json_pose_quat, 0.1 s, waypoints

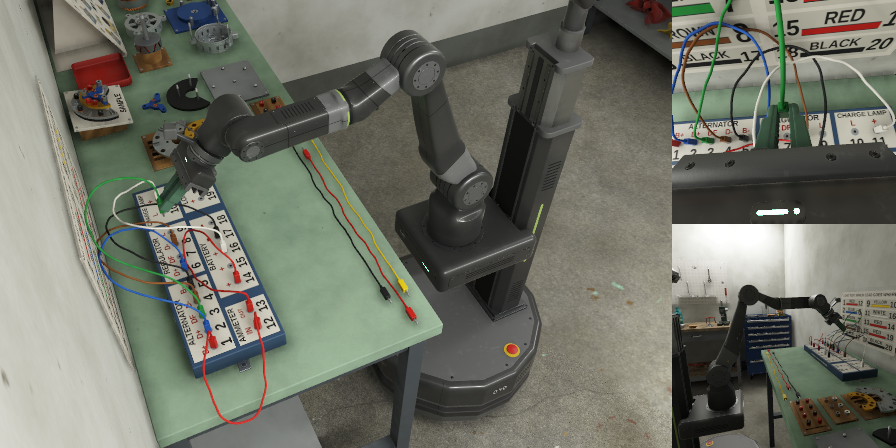R 762 -27 204, 72 0 -69, 0 -100 0, 11. Base. Camera 826 958 1146, -27 -62 -74, -91 42 -1
{"arm": {"position": [0.762, -0.027, 0.204], "rotation": [0.001, -0.920, 0.002, -0.391], "gripper": 0.011}, "base": [0.000, 0.000, 0.000]}

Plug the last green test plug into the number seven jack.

{"arm": {"position": [0.757, -0.024, 0.143], "rotation": [-0.007, -0.929, -0.008, -0.370], "gripper": 0.000}}
